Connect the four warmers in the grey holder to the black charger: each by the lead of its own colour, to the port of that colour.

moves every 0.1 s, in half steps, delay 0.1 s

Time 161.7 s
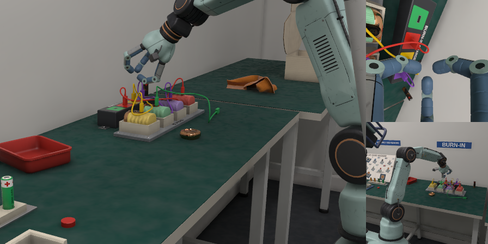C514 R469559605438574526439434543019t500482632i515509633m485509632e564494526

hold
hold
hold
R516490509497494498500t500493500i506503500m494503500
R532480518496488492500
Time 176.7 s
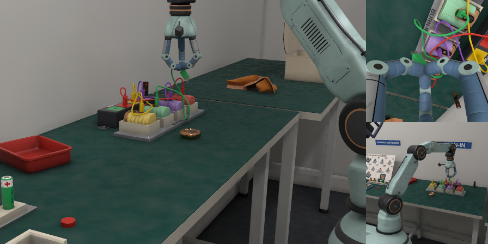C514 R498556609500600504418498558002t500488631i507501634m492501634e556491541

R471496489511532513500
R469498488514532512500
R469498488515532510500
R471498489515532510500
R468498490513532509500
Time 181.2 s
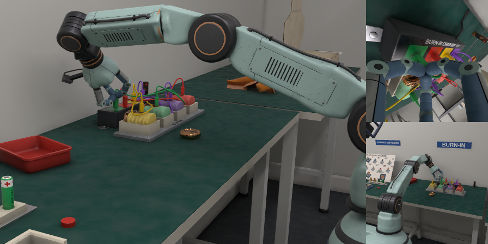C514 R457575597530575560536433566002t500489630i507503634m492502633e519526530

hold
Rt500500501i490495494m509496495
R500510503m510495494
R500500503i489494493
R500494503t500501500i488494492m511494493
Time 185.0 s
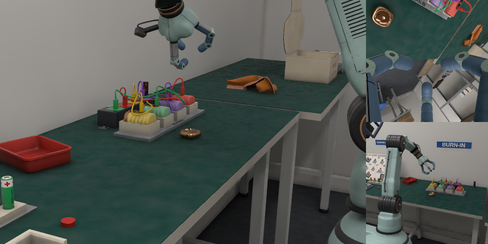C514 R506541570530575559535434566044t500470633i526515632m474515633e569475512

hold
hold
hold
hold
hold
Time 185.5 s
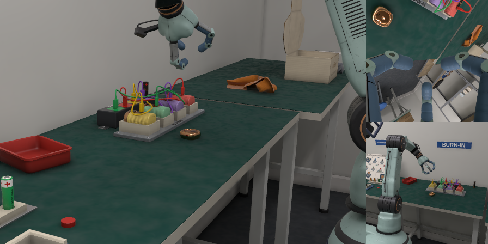C514 R506541570530575559535434566044t500470633i526515632m474515633e570475512

hold
hold
hold
hold
hold
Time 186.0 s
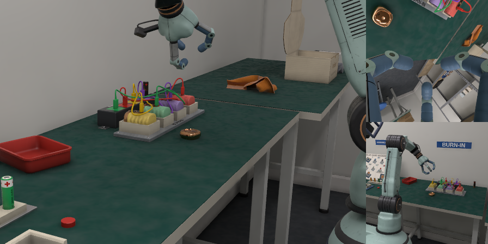C514 R506541570530575559535434566044t500470633i526515632m474515633e570475512

done
